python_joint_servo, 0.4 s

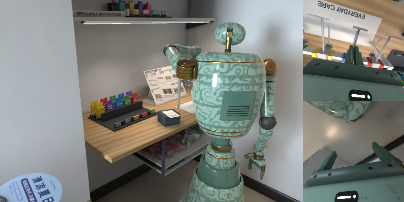R joints -18 -1 17 61 22 -43 66, 87 -311 467, 0 0 -100, 98 18 0, 110. L joints 111 13 -106 74 139 -99 127, 538 57 1049, -2 -1 -100, -63 78 1, 4. Torso joints 339. Base. Camera -1273 557 1500, 94 -8 -33, -9 -100 1
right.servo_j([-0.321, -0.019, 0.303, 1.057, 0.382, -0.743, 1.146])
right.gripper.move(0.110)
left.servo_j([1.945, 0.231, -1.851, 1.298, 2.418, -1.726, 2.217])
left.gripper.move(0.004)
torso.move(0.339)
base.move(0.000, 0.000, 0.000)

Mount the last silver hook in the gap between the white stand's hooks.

left.servo_j([1.943, 0.230, -1.852, 1.297, 2.418, -1.725, 2.216])
left.gripper.move(0.000)
